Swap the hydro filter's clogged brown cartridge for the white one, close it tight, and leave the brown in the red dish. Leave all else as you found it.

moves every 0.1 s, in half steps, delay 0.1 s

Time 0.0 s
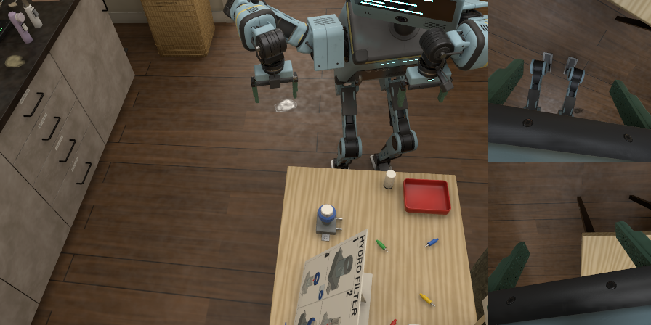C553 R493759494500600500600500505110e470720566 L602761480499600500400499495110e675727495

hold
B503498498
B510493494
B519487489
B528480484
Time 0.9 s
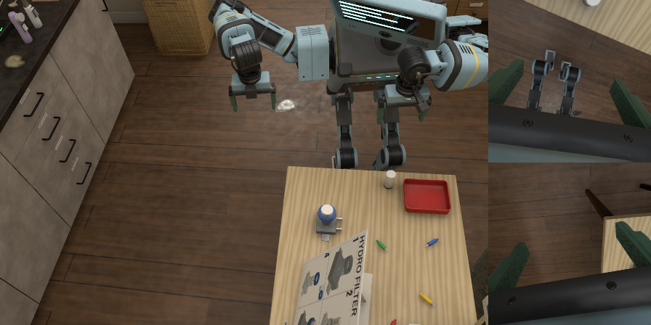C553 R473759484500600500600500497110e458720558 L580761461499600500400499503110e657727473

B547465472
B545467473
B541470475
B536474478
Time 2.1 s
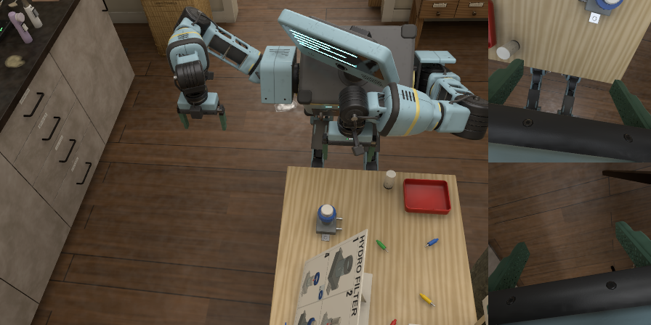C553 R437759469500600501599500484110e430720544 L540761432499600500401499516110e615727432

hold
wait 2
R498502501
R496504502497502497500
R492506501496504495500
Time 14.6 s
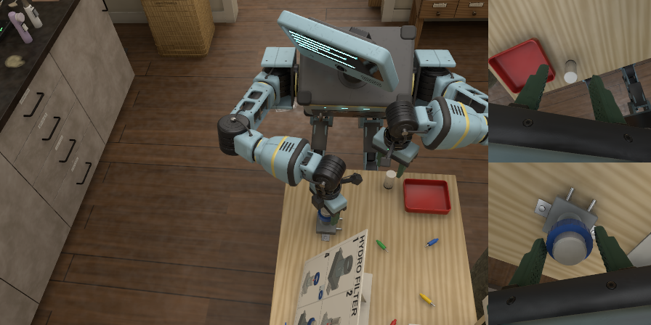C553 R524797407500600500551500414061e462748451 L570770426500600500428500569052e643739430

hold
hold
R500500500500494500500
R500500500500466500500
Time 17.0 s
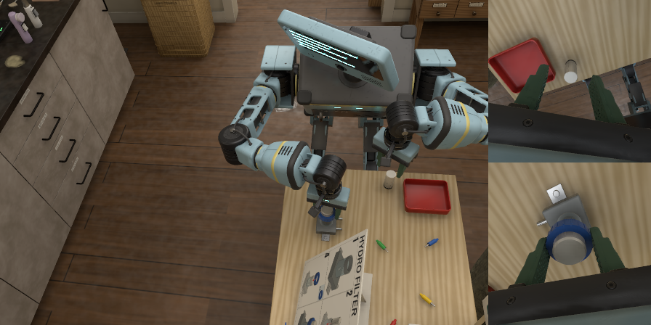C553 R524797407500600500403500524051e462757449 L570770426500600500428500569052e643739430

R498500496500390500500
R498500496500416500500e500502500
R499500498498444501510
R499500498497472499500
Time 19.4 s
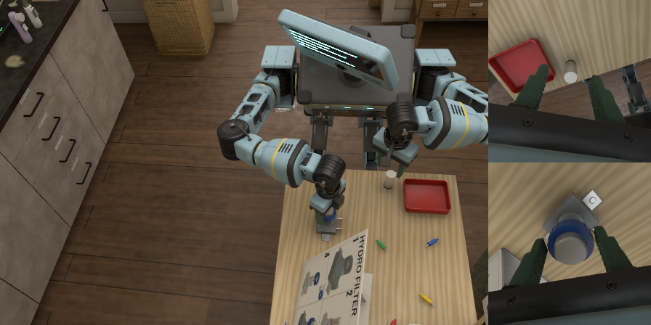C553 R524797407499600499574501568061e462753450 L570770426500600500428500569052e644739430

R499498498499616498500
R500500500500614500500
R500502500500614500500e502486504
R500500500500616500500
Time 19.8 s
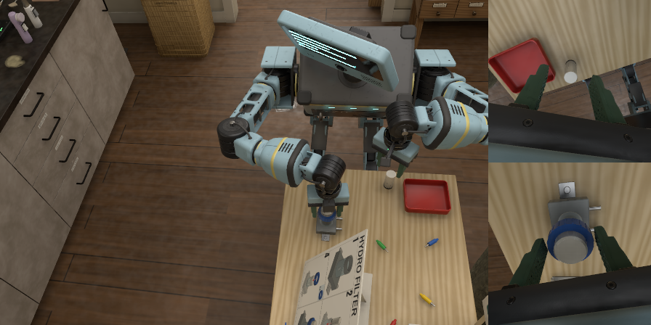C553 R524797407500600500599500487061e462751450 L570770426500600500428500569052e643739430

R500498500499610498500
R500500500499586498500e501490502
R500500500500556500500
R500500500500528500500
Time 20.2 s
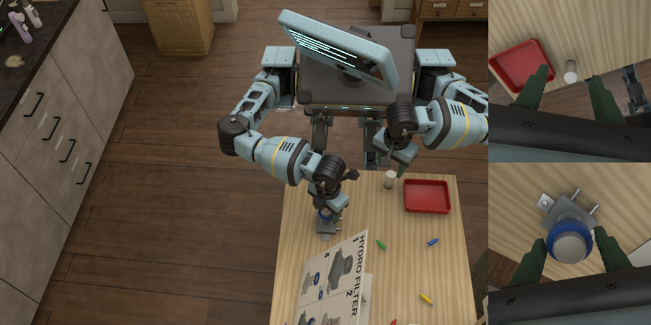C553 R524797407500600500561500421061e462748451 L570770426500600500428500569052e644739430

hold
R500500500
hold
hold
hold
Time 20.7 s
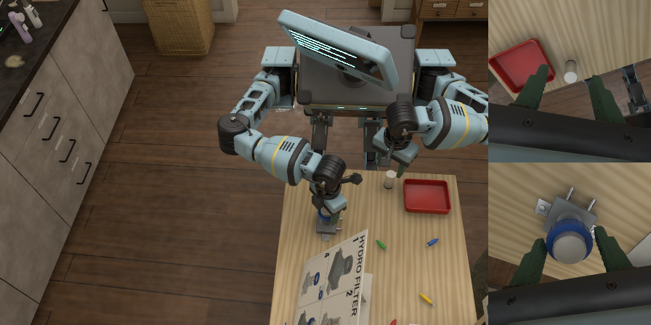C553 R524797407500600500551500414061e462748451 L570770426500600500428500569052e644739430

R500500500500500500475
hold
hold
hold
R500500500500482500500
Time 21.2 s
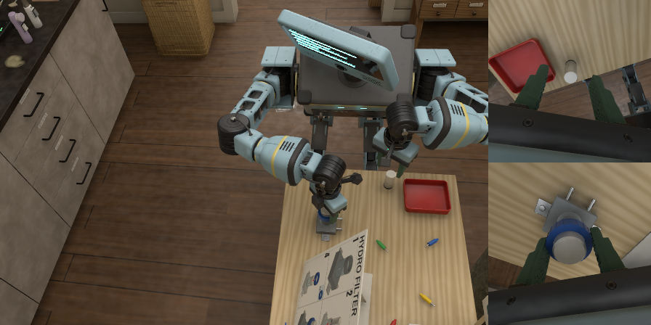C553 R524797407500600500551500414051e462748451 L570770426500600500428500569052e644739430

R500500500500448500500
R500500500500418500500e499508498
R500500500501398502500
R500500500501388502500
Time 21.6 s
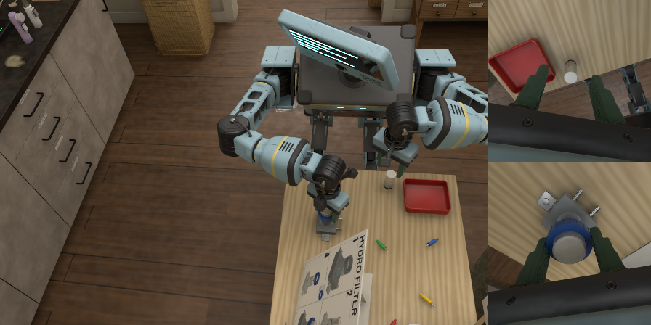C553 R524797407500600500578500437051e462749451 L570770426500600500428500569052e644739430

R500500500501386502500e501508497
R498500501501386502500
R498500501501384502500
R498500501501384502500e503508497
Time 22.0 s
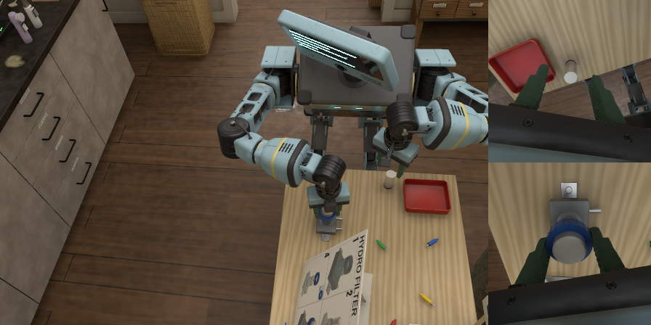C553 R524797407500600500599500517051e462752450 L571770426500600500428500569052e644739430

R498500501499384503500
R498500501499384503500e498504501
R496500500499386503500
R496500500499386503500
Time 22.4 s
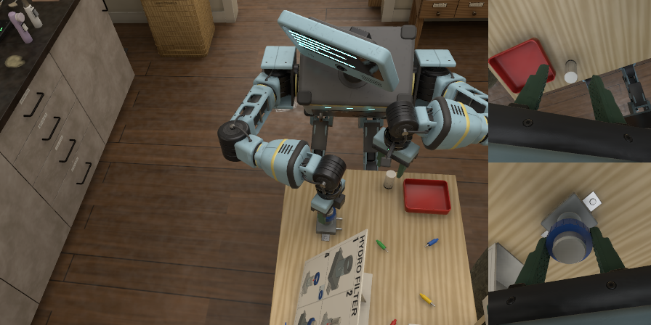C553 R525797407501600500550499587051e462754450 L571770426500600500428500569052e643739430

R496500500499384503500e498504501
R496500500498384501500
R496500500498386501500
R497500497498386501500e501508497
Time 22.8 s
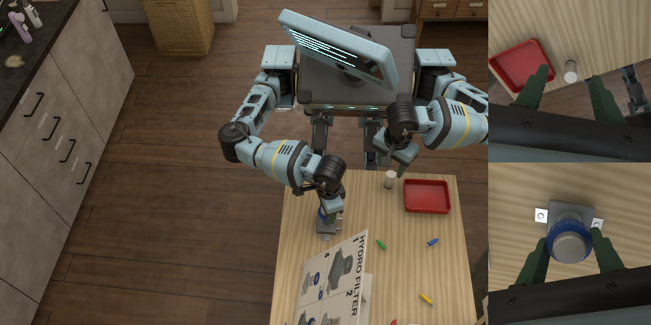C553 R525797407500600501466499594051e462755449 L571770426500600500428500569052e644739430

R497500497498384501500
R497500497498384501500e498502501
R497500497498386501500
R497500497498386501500
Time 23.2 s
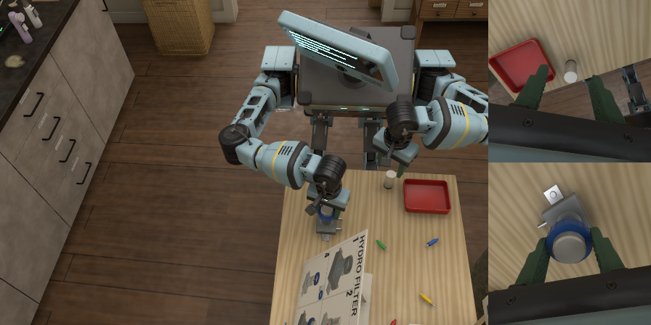C553 R525797407500600501406499534051e462757449 L570770426500600500428500569052e643739430

R497500497497384499500e496502502
R498500496497400499500
R498500496497430499500
R498500496499460498510
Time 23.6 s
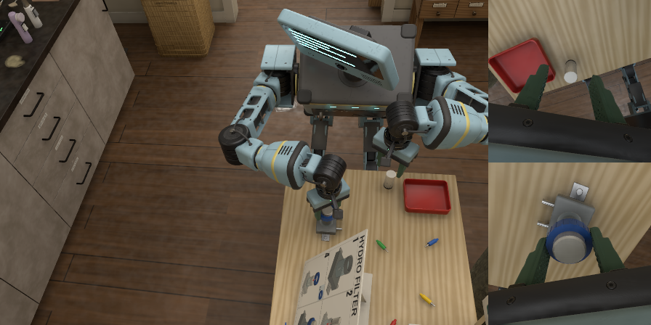C553 R524797407499600500411500454051e462758449 L570770426500600500428500569052e644739430

R498500496499484498500
hold
R500500500498500501500
R501500502498518501500
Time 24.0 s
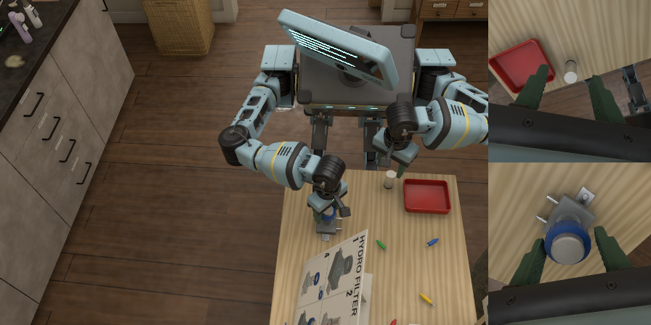C553 R524797407500600500421500439061e462758449 L570770426500600500428500569052e644739430

R502500499500550500500
R500500500500582500500
R500500500500602500500e500494500
R500500500499612498500
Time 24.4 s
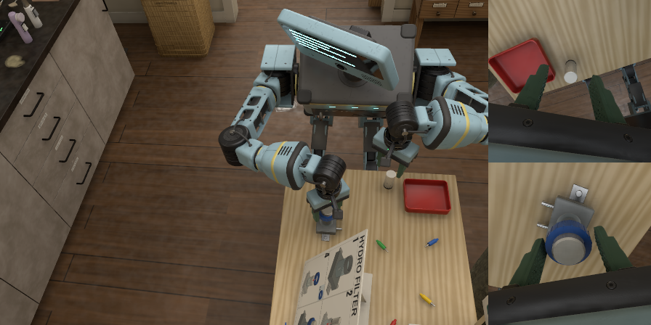C553 R524797407499600500405499470061e463758449 L570770426500600500428500569052e644739430

R500498500499614498500e495488504
R500498500500614500500
R500500500500616500500
R500502500500616500500e502496499
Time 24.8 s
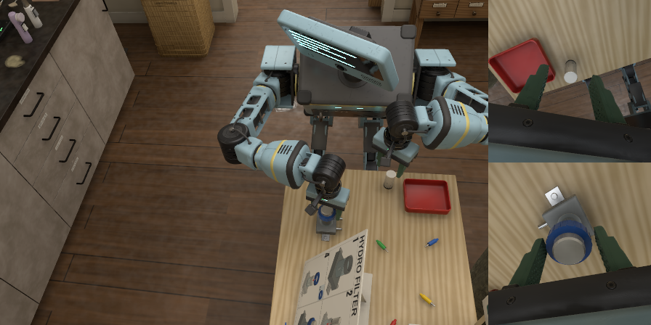C553 R524796407500600500414500552061e462756449 L570770426500600500428500569052e643739430

R500500500500616500500
R500500500499616498500e499486503
R500500500499614498500
R500500500500614500500
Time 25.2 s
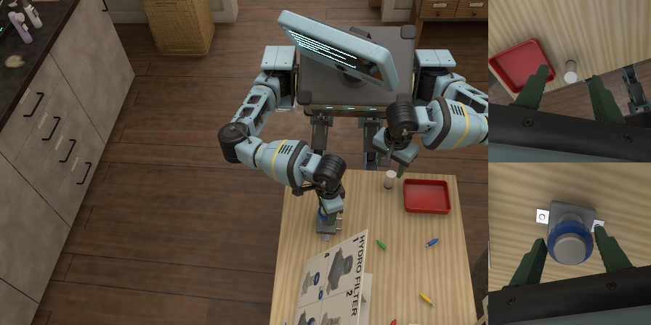C553 R524797407500600500485500599061e462755450 L570770426500600500428500569052e643739430

R500500500502616499500e499490503
R500500500499616498500
R500498500500616500500
R500500500500614500500
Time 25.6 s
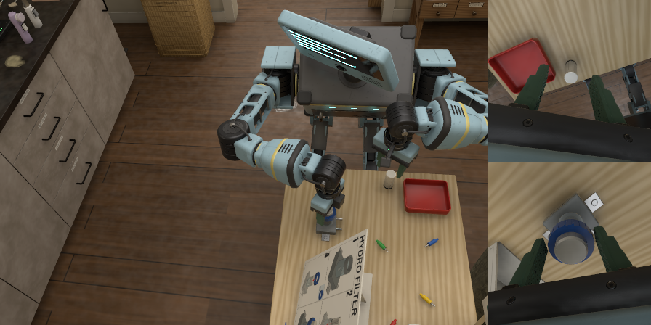C553 R524797407500600500566500575061e462753450 L571770426500600500428500569052e644739430

R500500500499614498500e499486503
R500500500499616498500
R500498500500616500500
R501502502500614500500e503490501
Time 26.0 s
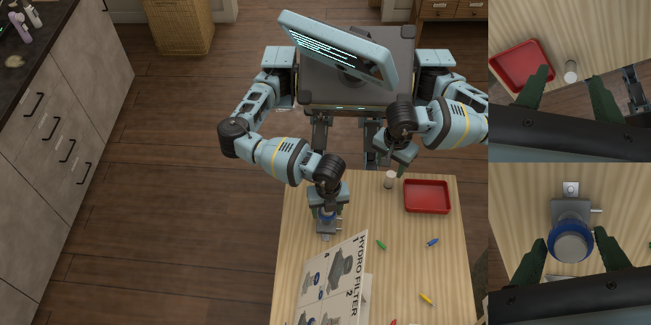C553 R524796407500600499600500497061e462750451 L570770426500600500428500569052e643739430

R500500500499614498500
R500500500499600498500e500484504
R500500500500572500500
R500500500500540500500
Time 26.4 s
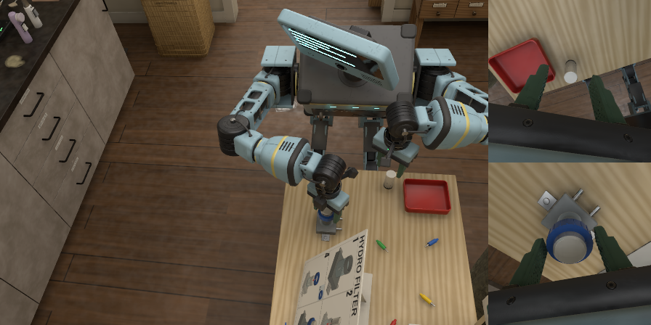C553 R524797407500600500566500425061e462748451 L570770426500600500428500569052e644739430

R500498500500516500500
R500500500
hold
hold
